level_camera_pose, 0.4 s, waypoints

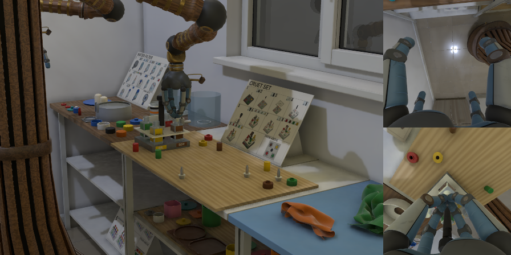R -63 544 2329, 0 100 0, -87 0 -49, 6, tips 0 -12 180, 13 0 180, 0 14 180, -13 0 179. L -772 389 2687, 0 100 0, 94 0 -33, 195, tips 0 110 179, 110 0 179, 0 -110 179, -110 0 179. Base. Camera 698, 0 25 97, 100 0 0
R484636832500600500413500451006t500500500i500500500m500500500r500500500 L307597922500600500594500467195t500500500i500500500m500500500r500500500 B500500500

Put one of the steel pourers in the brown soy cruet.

R484636832500600500413500451017t500492499i507500499m500508499r492500500 L307597922500600500594500466195 B500500499
